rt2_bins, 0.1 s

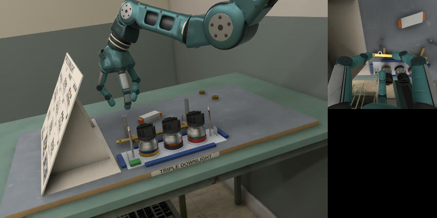R 474 384 959, 0 0 -100, -34 -94 0, 55, tips 0 -35 152, 31 18 152, -31 18 152. Base. Camera -315 391 1219, 92 -14 -36, -19 -97 -11

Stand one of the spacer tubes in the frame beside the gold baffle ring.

0 129 130 128 128 128 128 161 128 128 128 128 128 128 128 128 128 128 128 128
